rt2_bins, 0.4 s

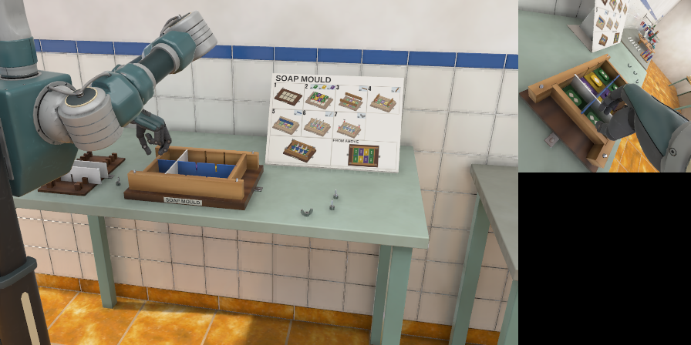R 455 6 116, 1 -2 -100, 53 -85 3, 19, tips 15 30 124, 23 64 125, 7 64 125, -10 40 66, -22 39 59. Base. Camera -636 -881 669, 81 41 -42, 45 -89 -1

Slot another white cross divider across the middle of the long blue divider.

0 101 191 128 130 130 220 203 128 128 128 128 128 128 128 128 128 128 128 128 128 128 128 128 128 128
